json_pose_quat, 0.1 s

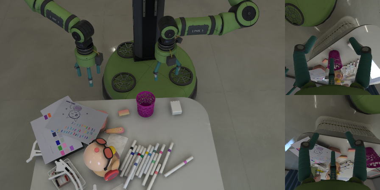R 286 -305 98, 9 -5 -99, -59 81 -9, 78. L 312 3 108, 4 0 -100, 30 95 1, 92. Camera 1025 -187 980, -57 8 -82, 14 99 0
{"right": {"position": [0.286, -0.305, 0.098], "rotation": [0.035, -0.310, 0.949, -0.037], "gripper": 0.078}, "left": {"position": [0.312, 0.003, 0.108], "rotation": [0.021, 0.154, 0.988, 0.003], "gripper": 0.092}}

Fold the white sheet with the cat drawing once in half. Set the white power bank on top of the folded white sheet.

{"right": {"position": [0.295, -0.307, 0.086], "rotation": [0.064, -0.565, 0.815, -0.116], "gripper": 0.071}, "left": {"position": [0.336, 0.010, 0.104], "rotation": [0.055, 0.292, 0.955, 0.016], "gripper": 0.089}}
